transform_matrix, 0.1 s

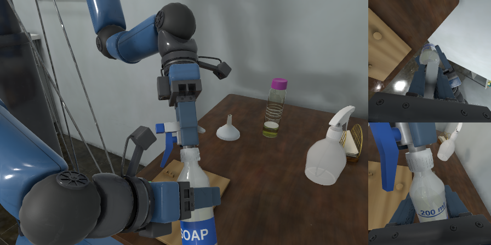R 592 -88 139, 31 82 -48, 88 -5 48, 56. L 551 -49 219, 39 -48 -78, 50 -61 62, 21. Base. Camera 721 -364 444, -44 77 -47, 87 49 0
right matrix: -0.366 0.878 0.310 0.592 0.568 -0.053 0.821 -0.088 0.737 0.476 -0.479 0.139; gripper: 0.056
left matrix: 0.774 0.496 0.393 0.551 0.633 -0.608 -0.479 -0.049 0.002 0.620 -0.785 0.219; gripper: 0.021
base: 0.000 0.000 0.000

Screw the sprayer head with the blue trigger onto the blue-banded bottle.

right matrix: -0.374 0.886 0.273 0.591 0.562 -0.018 0.827 -0.087 0.738 0.463 -0.491 0.141; gripper: 0.048
left matrix: 0.881 0.269 0.389 0.552 0.442 -0.761 -0.476 -0.050 0.168 0.591 -0.789 0.217; gripper: 0.000
